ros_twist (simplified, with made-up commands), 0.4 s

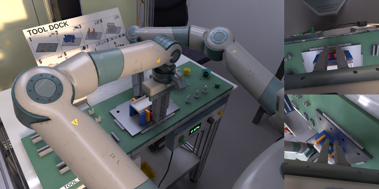R 591 7 922, -71 44 -54, 1 -77 -64, 15. L 453 20 925, 0 0 -100, -2 100 0, 22. Base. Camera 60 400 1485, 60 -46 -65, -60 -80 2

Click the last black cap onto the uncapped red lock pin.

right_twist: {linear: {x: -0.007, y: 0.001, z: 0.000}, angular: {x: 0.00, y: 0.00, z: 0.00}}
right_gripper: {position: 0.000}
left_twist: {linear: {x: 0.000, y: 0.000, z: 0.000}, angular: {x: 0.00, y: 0.00, z: 0.00}}
left_gripper: {position: 0.022}
cmd_vel: {linear: {x: 0.000, y: 0.000}, angular: {z: 0.000}}
